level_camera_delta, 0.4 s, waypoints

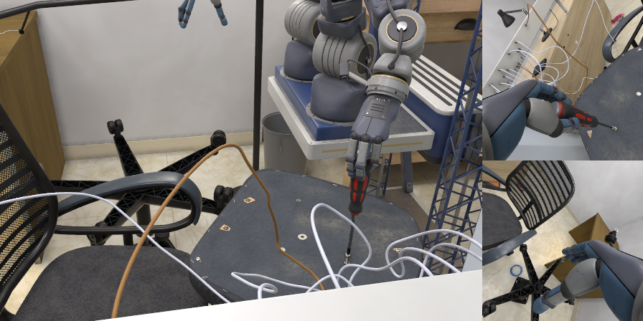R -89 337 1220, 0 100 0, -98 0 -18, 81, tips 13 -10 103, 18 89 104, 3 90 105, -11 90 102. L 194 423 688, -2 100 -4, 46 5 89, 21, tips 13 -21 104, 20 -53 105, 4 -55 105, -8 -36 47. Camera 1289, 0 51 86, 100 -1 0

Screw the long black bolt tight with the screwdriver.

R500500500500500500500 L498501501500586499485t500479493i499505499m501515493r500500500
